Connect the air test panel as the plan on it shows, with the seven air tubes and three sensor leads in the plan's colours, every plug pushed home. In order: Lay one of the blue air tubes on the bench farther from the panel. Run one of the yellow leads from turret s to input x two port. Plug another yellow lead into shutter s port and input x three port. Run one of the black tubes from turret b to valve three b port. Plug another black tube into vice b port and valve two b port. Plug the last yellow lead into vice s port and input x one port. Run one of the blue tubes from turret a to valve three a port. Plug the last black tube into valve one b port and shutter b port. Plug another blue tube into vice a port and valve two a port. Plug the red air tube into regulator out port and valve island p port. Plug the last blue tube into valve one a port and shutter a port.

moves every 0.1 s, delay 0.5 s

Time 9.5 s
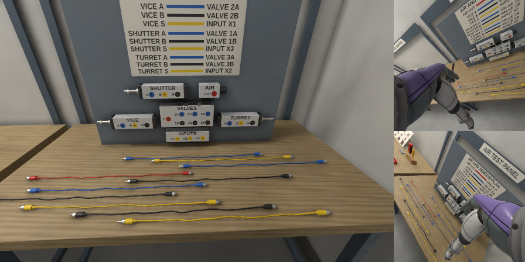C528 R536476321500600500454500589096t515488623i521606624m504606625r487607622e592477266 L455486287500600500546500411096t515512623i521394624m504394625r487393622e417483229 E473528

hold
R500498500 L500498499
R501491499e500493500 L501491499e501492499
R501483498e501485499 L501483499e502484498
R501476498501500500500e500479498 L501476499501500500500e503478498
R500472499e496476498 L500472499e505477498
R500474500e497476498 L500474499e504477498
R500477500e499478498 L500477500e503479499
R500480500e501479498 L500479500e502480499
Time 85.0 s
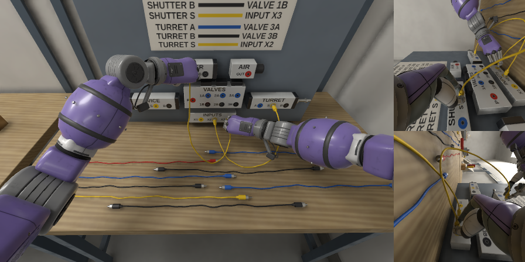C545 R535620378486555583402480497001t516535625i516559626m507544564r490542557e592558284 L497570378511555583402520500001t515464624i516440625m507455564r490457557e433577283 E500545

Rt499508497i501491497
Rt500510497i502490497
R501500502t500516494i503484494 L500500502t500491497i501509497m499500501r500500501
R501500503t501515495i503485495m500501499 L500500503t500488496i502512496r500499500
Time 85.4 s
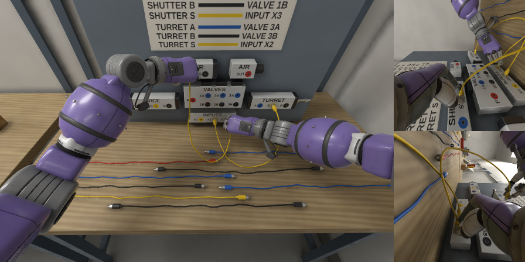C545 R535620379486555583402480497001t516535625i516559626m507544564r490542557e592558285 L497570378511555583402520500001t515464624i516441625m507455564r490457557e433577283 E500545

R500500504t501516494i503484494r500501499 L499500504t501487495i503514495m500499500r500500499
R500501505t501519493i503481492 L499500505t501484494i503517494r500500499
R501501505t502522491i503477490m500500499 L499500505t501481493i503519492m500500499
R500500505t502524490i502475489 L499500505t502479491i503522490m500500499
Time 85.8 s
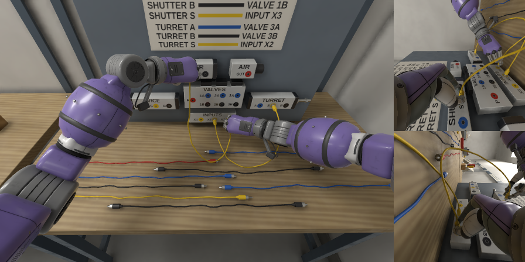C545 R535620379486555583402480497001t515535624i516559626m507544564r490542557e592558285 L497570378511555583402520500001t515464624i516441625m507455564r490457557e433577283 E500545

R500500506t503527488i504472487 L499501506t502476489i504525488
R501500506t504530486i506470485 L500501506t503473488i504527487
R501500507 L500501506t503474488
R501501508 L499501507
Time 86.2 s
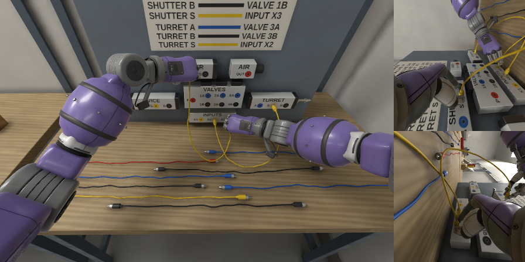C545 R535620380486555583402480497000t515536624i518558626m507545564r490543556e591558286 L496570379511555583402520501000t515463623i517441625m507455564r490457556e434576284 E500545

R501501508 L498501508
R502501509 L498502509501500500500
R502501510 L498502510
R501501511 L498502511
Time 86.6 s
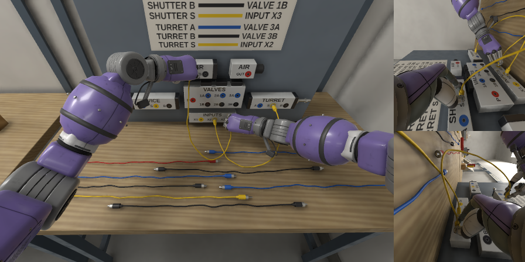C545 R536620381486555583402480497000t515537624i516558626m507545563r490543556e590558287 L496570381512555583402520501000t515463623i518441625m507455563r490457556e434576285 E500545

R501501512 L498501511
R501501510 L498502512
R502500510
hold
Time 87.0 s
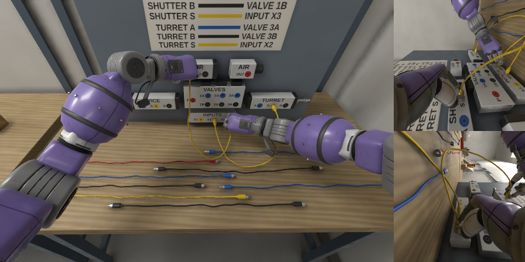C545 R536620382486555582402480496000t515537624i516558626m507545563r490543556e589558288 L496569381512555583402520501000t516463623i516442625m507455563r490457556e434575286 E500545

hold
R502501506t502522491i504476489 L498502506t501480492i504521491
R502501502t500508497i501491497 L498502503t500493498i501507498
Rt500499500i500501500 L498502503t500501500i500499500
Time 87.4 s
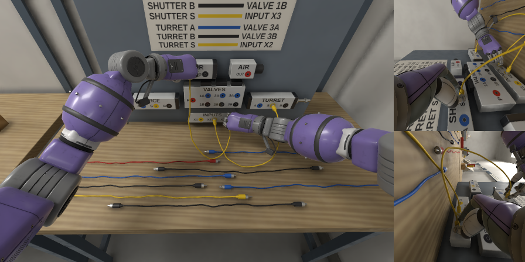C545 R535620383486555582402480496000t516537624i516558626m507545563r490543556e588558288 L496570383512554583402520502000t517463623i516442625m507455563r490457556e435575286 E500545

R502500502t500499500 L498501502t500501500i500499500
R502496495500501500500t500498500i500501499 L498497496499499500500t500502500i500499500e500504498
R502492486500502500500t500497500i500501499e520495489 L498492486499498500500t500503500i500499500
R503489476500504500500t500495500i499503499m500500502r500499501e529497481 L497488476500496501500i500500499
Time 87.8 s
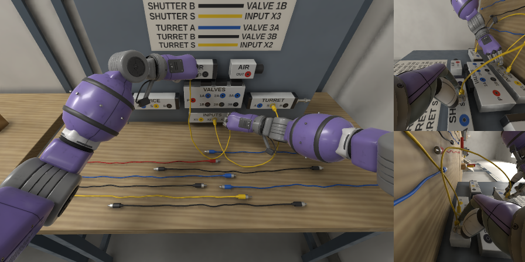C545 R535620383486555582402480496000t516537624i516558626m507545563r490543556e588558288 L496570383512554583402520502000t517463623i516442625m507455563r490457556e435575286 E500545

R503487471500506500500m500501504r500498505 L497486471500494501500t500503500m500500501r500500501
R502491468499508500500t499497500i499502500m500499506r500497506 L498489471499492501500t499503500i500499500m500502504r500502505
R502492469499510499500m500497506r500498506 L499492473499490501500t498503501m500503505r500501505
R504495467499512498500i500499500m499499506r500499505e513542454 L498494472498488501500i499499501m500500505r500501505
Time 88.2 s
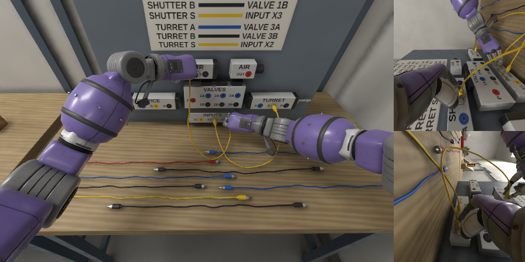C545 R536619381487555583402480497003t516536624i516562626m507545563r490543556e590557286 L496569381512555583402520501003t517464623i516438625m507455563r490457556e435575284 E500545

R506494464499514498500t500499501m499500505e505544451 L498493470498485501500m500500504r500501505
R507493461499517499500m500500502 L497495468498483502500
R507494458499519498500m500500502r500500501 L495502470498481502500m500500502r500501503
R508494459499520498500 L492510474498480502500m499500502
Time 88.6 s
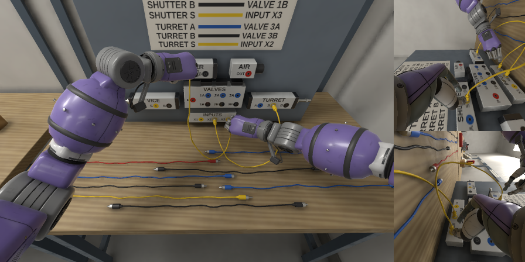C545 R537615370494555583402480506009t515531624i515565625m507545567r490541560e603560275 L494564370504555583402519492006t517468623i516438625m507456564r490458558e431579281 E500545

R512494465499520498500 L490519479498481502500m499500502
R519495471499520498500 L488526484498481503500m500500502
R528497482499520498500 L486531488498481503500m500500502
R535498490498521499500 L486534488498480503500m500500502
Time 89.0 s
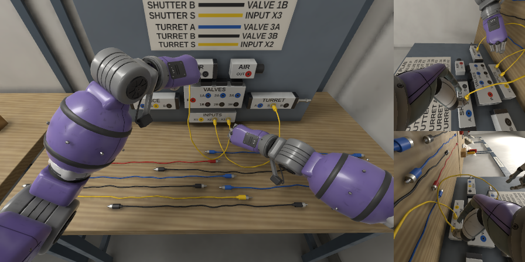C545 R540613355512557581405483525009t515530624i515564625m506543573r490540565e606578255 L493562358486557581405517472009t515470624i515436626m507457570r490460565e434584277 E500545

R540498497498520499500 L486535489498480502500m500499502
R543498500498520498500 L485535489498480502500
R544498501498520498500 L484534489498481503500
R544498501498520498500 L485534489497481503500
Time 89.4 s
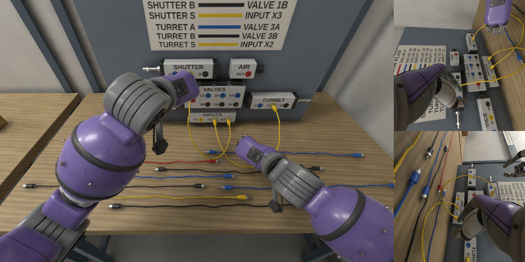C545 R547610339536558573415487551009t515530625i515564625m506543574r490540566e603588240 L488569348463558573417514446008t515470624i515436626m506457572r490460566e438591272 E500545

R544499501498519498500 L485533490498481502500
R544499502498520498500 L485534490498480502500
R541500501498519498500 L486533491498481502500
R537501501498519498500e497501509 L487532492498482502500
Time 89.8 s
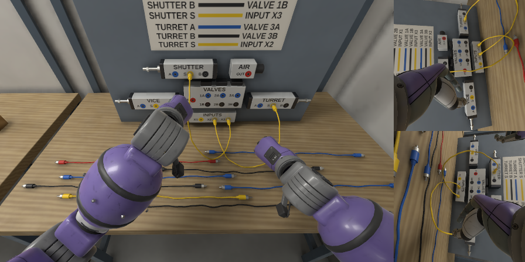C545 R564609336556559558433490574009t515530625i515564625m506543574r490540566e603590235 L480583343443559557435510425009t515470624i515436626m506457574r490460566e442597263 E500545

R529505502498517498500 L490528494498483502500
R518509502498515498500 L494524497498485502500
R509512502499513498500 L496520499499487502500
R504512502499511498500 L498515500499489501500
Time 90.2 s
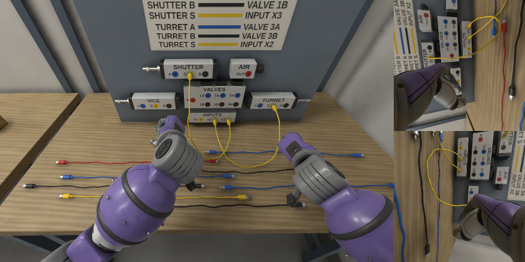C545 R584608335572559538457494590009t515530625i515564625m506543574r490540566e602590235 L473597337427558537459506409009t515470624i515436626m506456574r490460566e445602257 E500545

R501511501499508499500 L500512500499492500500
R500508501500506499500 L500508501499494501500
L500504501
R500501500500501500500 L500501500
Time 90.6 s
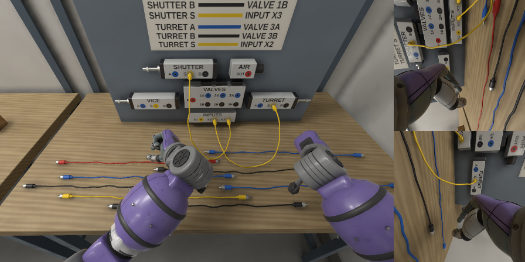C545 R597610335580557517481498598009t515530625i515564625m506543574r490540566e599592239 L468609334419557516482502402009t515470624i515436626m506456574r490460566e451603254 E500545

hold
R500500500
B500499500
B500494500
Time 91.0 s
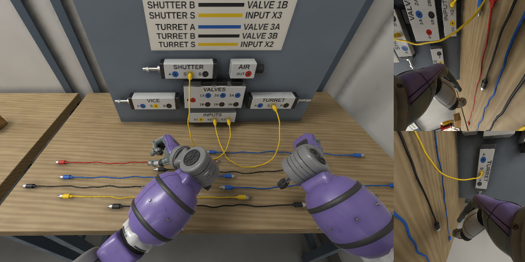C545 R598614335583556506494499600009t515530625i515564625m506543574r490540566e594595242 L468614333417556504495501400009t515470624i515436626m506456574r490460566e456603255 E500545

B499487500
B499483500
B499486500
hold
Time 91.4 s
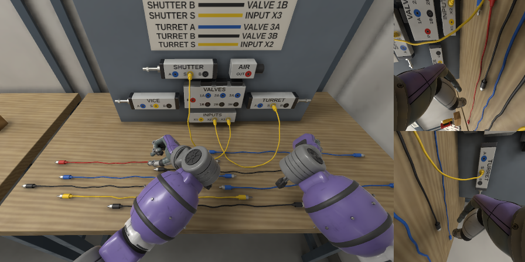C545 R598615335583556505495499600009t515530625i515564625m506543574r490540566e593595242 L468615333417555504496501400009t515470624i515436626m506456574r490460566e456603255 E500545

hold
hold
hold
hold
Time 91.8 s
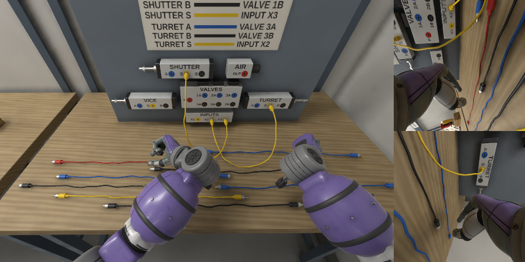C545 R598615335583556505495499600009t515530625i515564625m506543574r490540566e593595242 L468615333417555504496501400009t515470624i515436626m506456574r490460566e456603255 E500545

hold
hold
R500505500 L500506500
R500511500 L500511500
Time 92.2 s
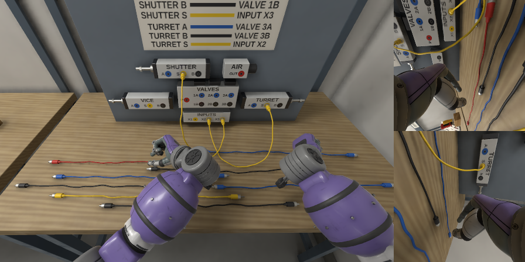C545 R598615335583556505494499600009t515530625i515564625m506543574r490540566e594595242 L468615333417556504496501400009t515470624i515436626m506456574r490460566e457603255 E500545

R499515500 L500515500
R499515500 L499515500
R499515500 L499515500
R500512500 L500512500500501499500
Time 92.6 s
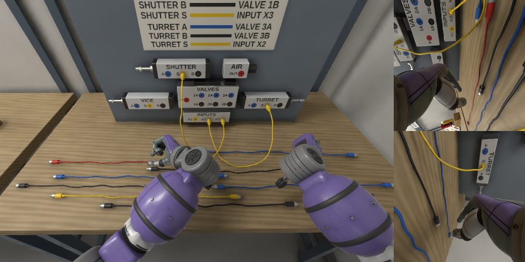C545 R598615335583556505494499600009t515530625i515564625m506543574r490540566e593595242 L468615333417556504496501400009t515470624i515436626m506456574r490460566e456603255 E500545

R500507499 L500507500
hold
L500501500
hold
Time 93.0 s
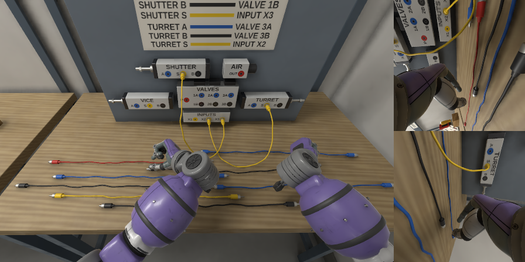C545 R598620335583556505495499600009t515530625i515564625m506543574r490540566e592596241 L468620333417555503496501400009t515470624i515436626m506456574r490460566e456604254 E500545

R500501501 L500501500
R500505501 L500504500
R500510501 L500509501
R500513500 L501512501
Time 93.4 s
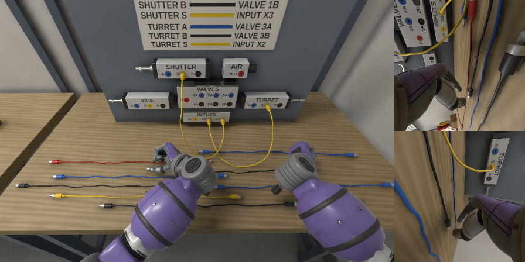C545 R598623335583556505495499600009t515530625i515564625m506543574r490540566e591597241 L468624333417556504495501400009t515470624i515436626m506456574r490460566e456604253 E500545

R500513500500499500500 L501513500
R500511500 L500511500
R500508500 L500507500
L500503500
